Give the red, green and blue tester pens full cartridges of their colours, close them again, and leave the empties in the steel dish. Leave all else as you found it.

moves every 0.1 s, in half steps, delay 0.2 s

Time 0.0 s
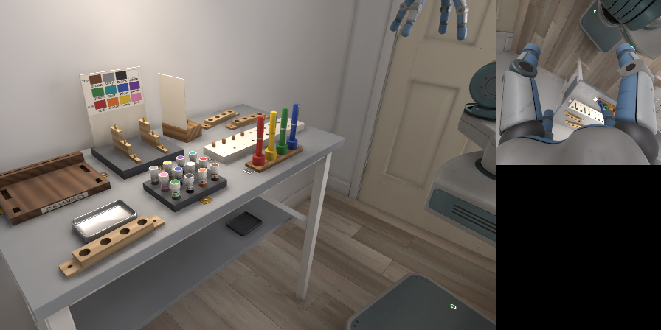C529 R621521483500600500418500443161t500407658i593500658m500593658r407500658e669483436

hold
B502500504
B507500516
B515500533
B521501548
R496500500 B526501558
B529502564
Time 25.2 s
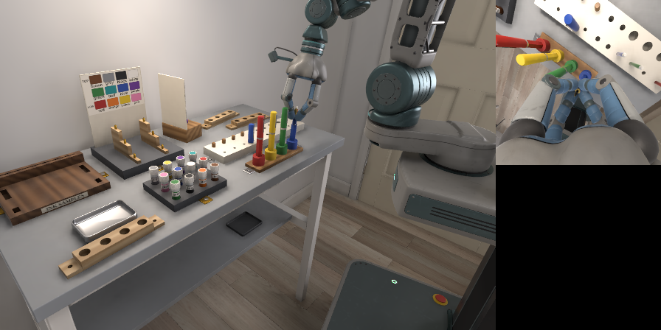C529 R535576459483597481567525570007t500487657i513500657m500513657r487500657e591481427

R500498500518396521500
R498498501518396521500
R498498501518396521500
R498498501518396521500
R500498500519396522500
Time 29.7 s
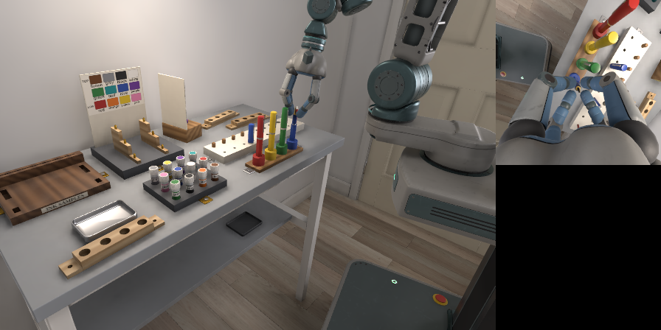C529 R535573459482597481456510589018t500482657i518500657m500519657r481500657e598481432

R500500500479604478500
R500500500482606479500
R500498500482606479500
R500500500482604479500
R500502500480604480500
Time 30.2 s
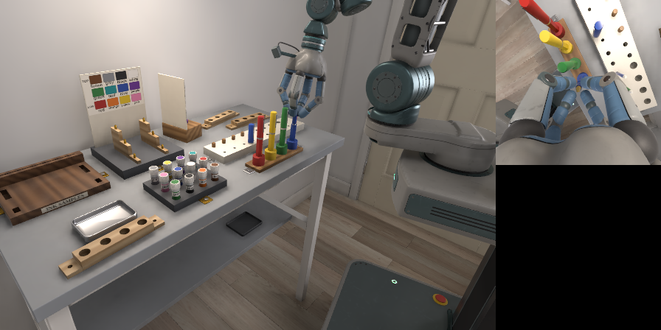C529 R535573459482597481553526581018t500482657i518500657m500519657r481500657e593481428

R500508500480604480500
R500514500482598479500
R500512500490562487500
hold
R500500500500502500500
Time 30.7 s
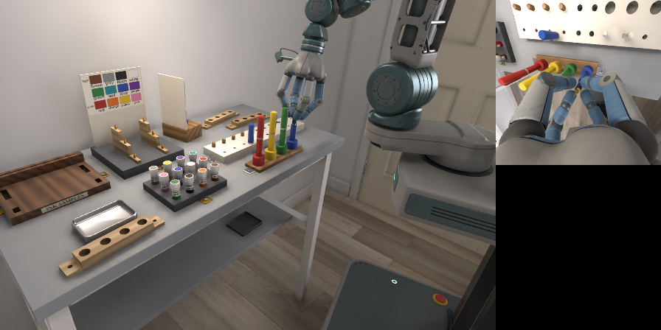C529 R535575459483597481598518501018t500482657i518500657m500519657r481500657e589481425

hold
Rt500504500i495500500m500495500r504500500
R501500502500498500500
R501500502501496502500t500504500i495500500m500495500r504500500
R500500500501494502500t500504500i495500500m500495500r505500500
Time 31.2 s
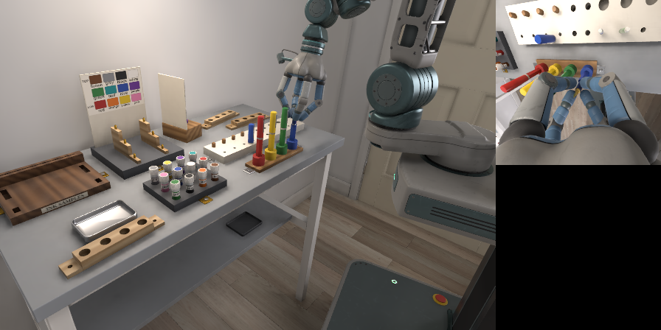C529 R535576459482597481598517497014t500484657i516500657m500516657r483500657e589481425

R500500500503490501500t500499500i497500500m500500499r499500500
R500500500505470506500t500504498i493500496m500493496r506500497
R500500500509446511500t500508495i487500492m500486492r513500492
R500500500515422515500t500511494i484500490m500483491r516500491
R500498500517406519500t500511494i483500490m500483490r517500490
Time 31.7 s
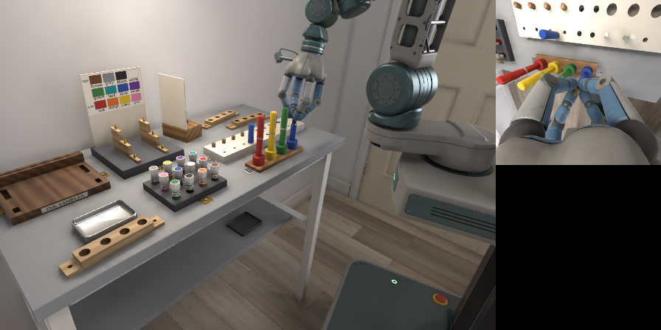C529 R535576460482597481597521515009t500486657i513500658m500514657r485500657e589481425

R502498499518398521500r516500491
R500498500520396520500
R499498498520396520500m500484491
R500498500518396521500
R500498500518396521500
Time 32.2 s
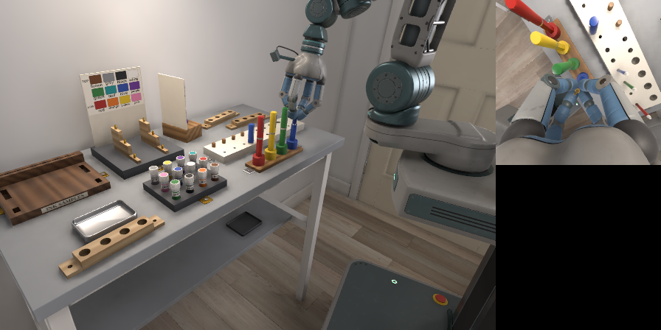C529 R535576460483597482542524587007t500487657i512500657m500513657r487500656e592481428

R500498500518396521500
R500498500518396521500
R500498500518396521500
R500498500518396521500r514500493
R500498500518396521500
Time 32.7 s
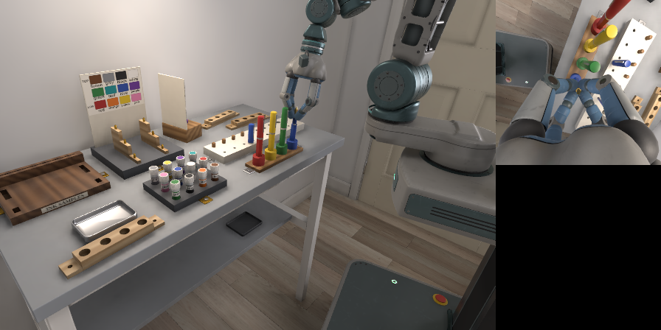C529 R535576459483597481439505579007t500487656i513500657m500513657r487500656e597481433

R500498500519396522500
R500498500519398522500
R500500500518398521500t500509495i482500489
R498500501520396520500
R498498501520396520500
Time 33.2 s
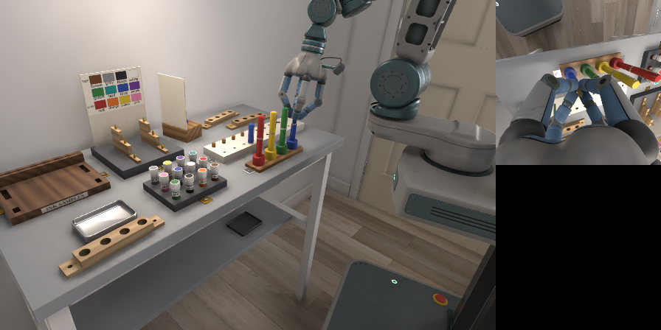C529 R536575459482597481402482502006t500488656i512500657m500513657r487500656e601481437

R500498500518396521500m500482490
R500500500518396521500
R500500500518396521500
R499498498518396521500
R499498498519396522500
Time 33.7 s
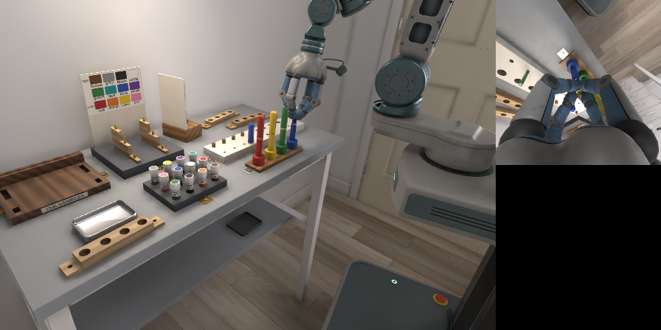C529 R535575460483597481449475418006t500488655i512500657m500513657r486500657e604481444

R500500500519398522500t500508496r516500491
R500500500517404519500
R500500500512440512500
R499500498504478505500
Ri484500491r517500490
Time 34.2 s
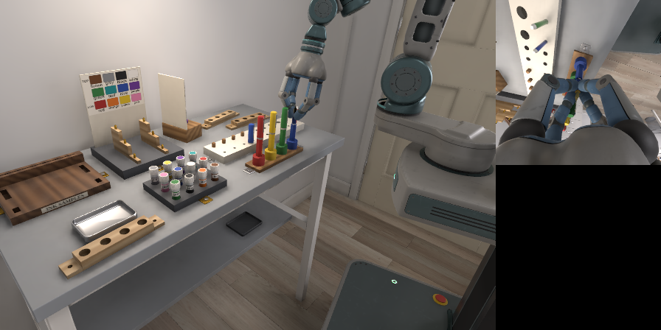C529 R535575460483597481539489408006t500488656i511500656m500513657r486500657e606481449

hold
Rt500506497i488500493m500487492r513500493
R500500500498504501500t500502499i496500498m500495498r505500498
R500498500497508499500t500499500i501500500m500501500r499500500
R500494500494526496500t500497500i503500500m500503500r497500500
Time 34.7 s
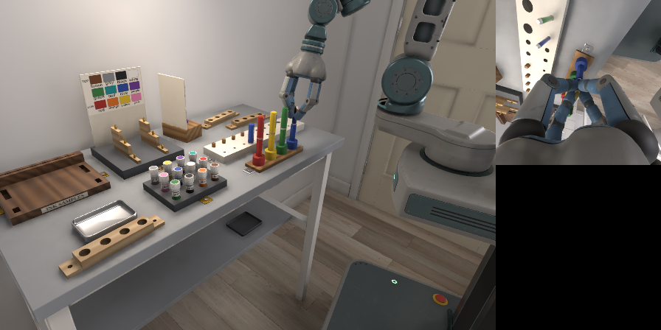C529 R535575460483597481543490410007t500487656i512500656m500513657r486500657e607481450

R499490498491548491500
R500490500487574486500e497500477
R500492500483594481500m500501500r499500500
R500496500480604480500i502500500m500503500r499500500
R500498500480604480500t500498501i503500501r499500500
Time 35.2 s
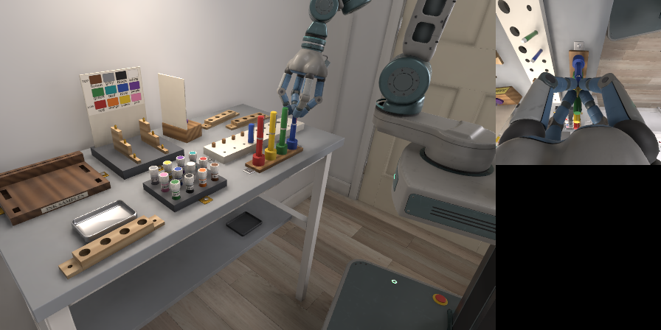C529 R535573459482597481498481402013t500484656i515500656m500516657r483500657e607481447

R500500500480604480500i503500501r499500500
R500500500479606478500t500498501
R500500500479606478500i502500500
R500500500482604479500
R500500500482604479500i501500500
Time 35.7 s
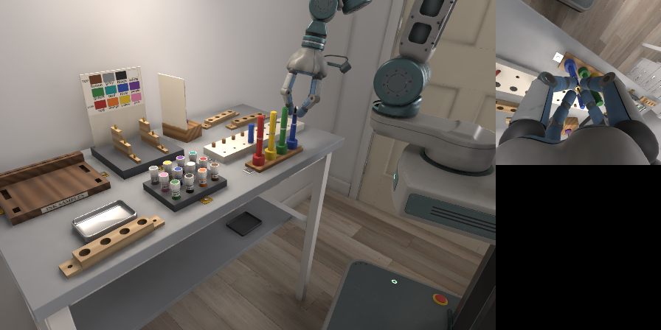C529 R535573459482597481415475454018t500482657i518500657m500518657r481500657e604481441

R500500500480604480500
R500500500480604480500
R500500500480604480500t500499500
R500500500480606480500
R500500500479606478500
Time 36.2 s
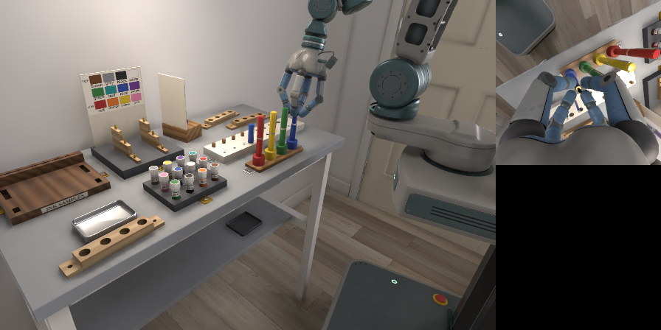C529 R535573459482597481413494549018t500482657i519500657m500519657r481500657e601481436

R500500500479604478500
R500500500480604480500
R500500500482604479500
R500500500482604479500
R500500500480604480500
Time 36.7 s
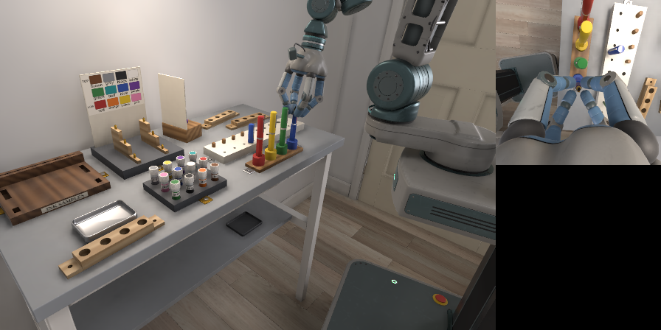C529 R535573459482597481495519598019t500481657i519500657m500519657r481500657e596481431

R500500500480606480500
R500500500482606479500
R500500500482604479500
R500508500480604480500
R500516500480598480500
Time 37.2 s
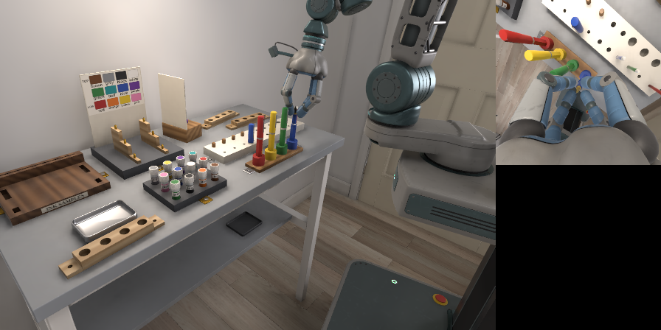C529 R535573459482597481581525552019t500481657i519500657m500519657r481500657e592481426

R500512500488562488500
hold
hold
hold
R500500500500498500500t500504500i496500500m500496500r505500500
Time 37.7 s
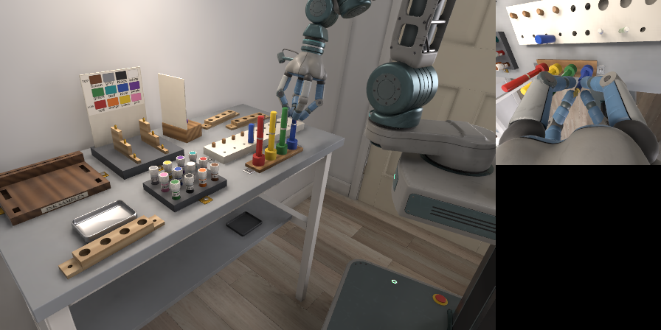C529 R535575459482596481598518497019t500481657i519500657m500519657r481500657e589481425

R500500500500496500500
R500500500503494501500t500504500i496500500m500495500r505500500
R500500500503490503500t500504500i496500500m500495500r505500500
R500500500505470506500t500502500i496500500m500495500r501500500
R500500500509446509500t500502499i496500498m500496498r504500498
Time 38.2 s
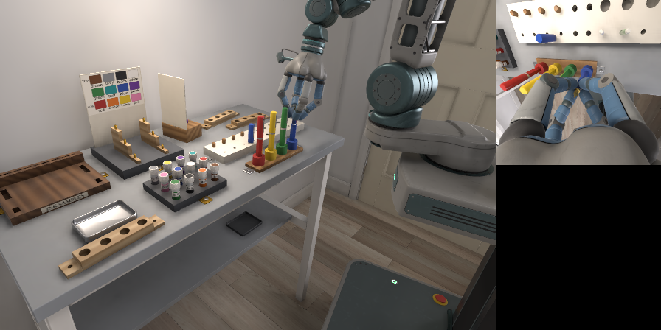C529 R535575459482597481598518501011t500485657i515500657m500514657r486500658e589481425

R500500500515422513500t500506496i490500494m500490493r511500493
R500500500517404519500t500511494i484500490m500484490r518500490
R500500500518398521500t500511494i483500490m500483490r517500490
R500498500519396522500
R500498500521396522500m500484491
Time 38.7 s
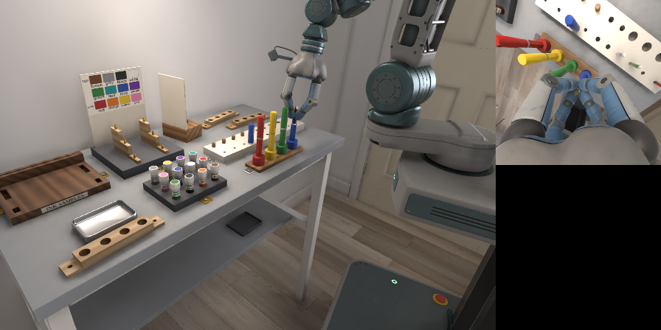C529 R535575459483597481567526570007t500486657i513500657m500512656r488500657e592481428

R500498500520394520500
R500498500518394521500
R500498500518396521500
R500498500518396521500
R500498500518396521500
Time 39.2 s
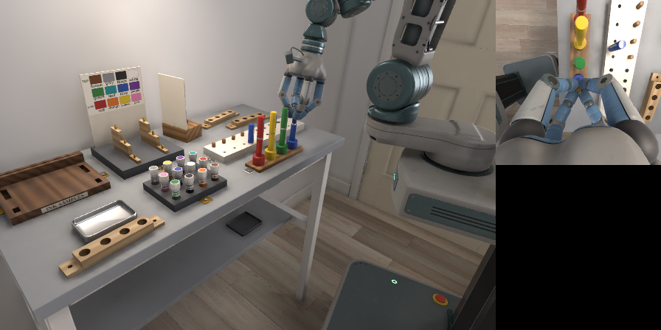C529 R535575460483597481483516597007t500487656i514500657m500512657r488500656e595481431

R500498500519396522500
R500498500519396522500t500509495i482500489r515500492
R500498500518396521500
R500498500520396520500
R499498498520396520500
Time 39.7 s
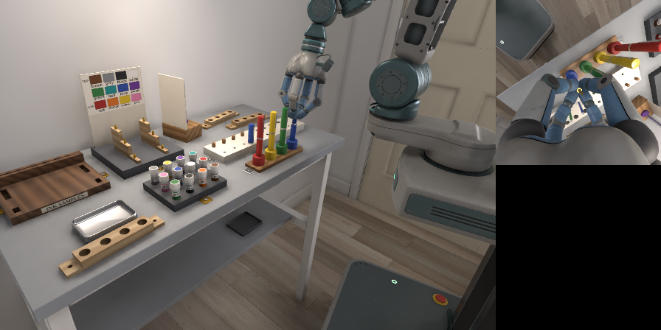C529 R535575460482597481408491539006t500488656i514500657m500513657r488500656e599481436

R499500498518396521500t500508496m501483490
R500500500518394521500
R500498500520396520500
R499498498524402509500
R497500497528408499500
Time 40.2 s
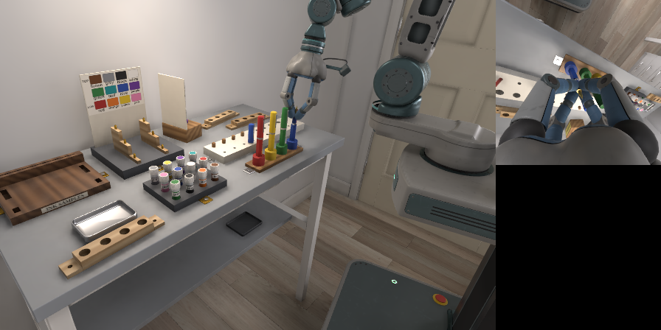C529 R535575460483597482427475436006t500488656i513500657m500513657r488500657e604481443

R496500495527416492500
R497500497525424491500
R498500496519438489500
R498498496515452489500
R499496498508472494500
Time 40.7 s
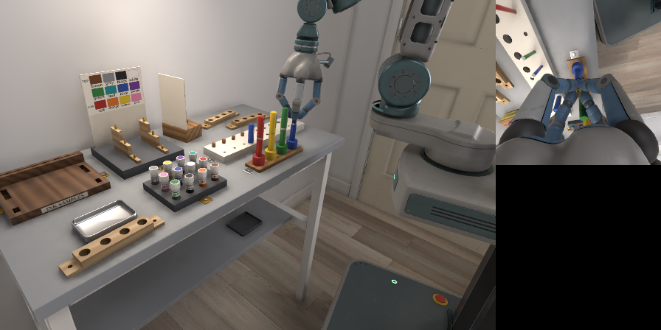C529 R535575459496600495487495401006t500487656i513500656m500513657r488500657e602481445

R500494500
R501492502
R500492500
hold
hold
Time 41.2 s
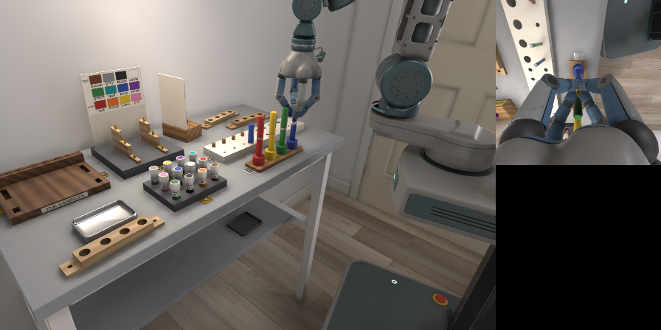C529 R535574459500600500504500400006t500487656i513500656m500513657r488500657e600481445

hold
R501476502
R495456504
R473466518
R449492533
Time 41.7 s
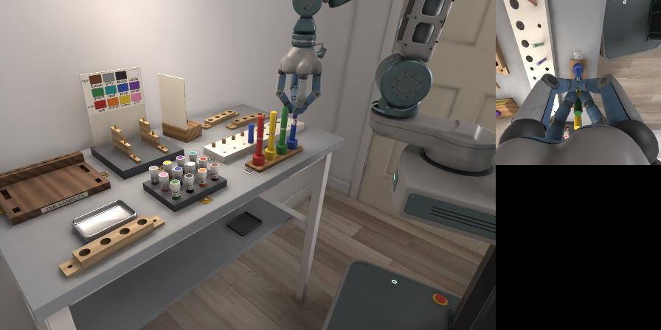C529 R535568459499600500504500400006t500487656i513500656m500513657r488500657e602481445

R431518546
R427538548
R446562535
R470580520
R488574508
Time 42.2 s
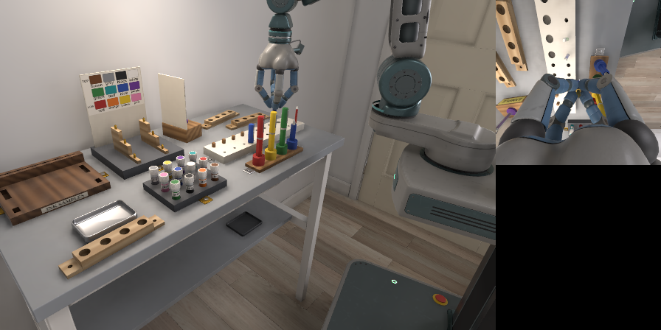C529 R520573469500600499504499400006t500487656i513500656m500513657r488500657e586481449

R498560501
R501542497
R502528499
hold
R500504500
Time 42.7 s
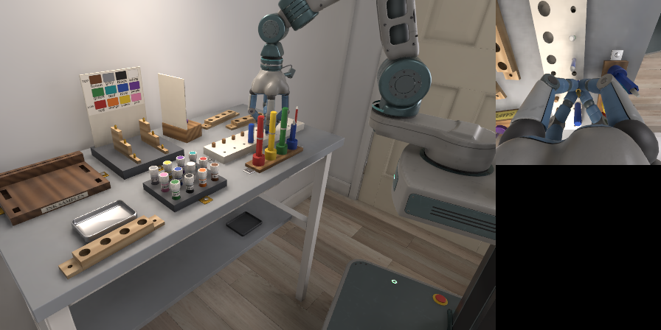C529 R517590471500600500504500400006t500487656i513500656m500513657r488500657e575484453

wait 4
Rt500508496i483501490m501483490r516501491
hold
hold
Rt500504498i491501495m500491495r508501496
Rt500501500i500500499m500501500r500500501
Rt500498500i502500500m500502500r498500500
Rt500497500i503500500m500503500r497500500
